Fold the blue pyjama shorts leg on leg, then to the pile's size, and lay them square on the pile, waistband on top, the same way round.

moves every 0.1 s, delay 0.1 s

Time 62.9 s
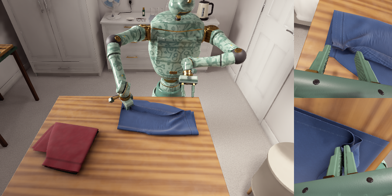C541 R467712474501597526442479579006e450616517 L565687475497564423400500503050e634631505

hold
R500499500500500500495
hold
R500499501
hold
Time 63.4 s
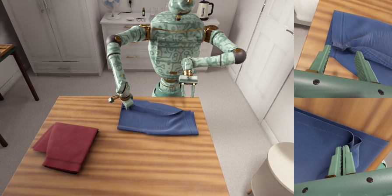C541 R467711474501597526442479579003e450616517 L565687475497564423400500503050e634631505

hold
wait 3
R499496500499501500500
R499492501497501500500
R498489502496501500500
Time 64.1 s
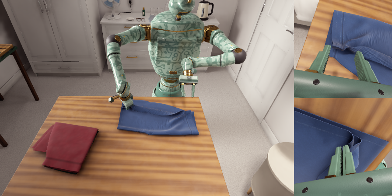C541 R466710473501597525443480580003e448615518 L565687475497564423400500503050e634631505

R498487502496502501500
R498486502495502501500
R498485502495502501500
R497484503495503500500
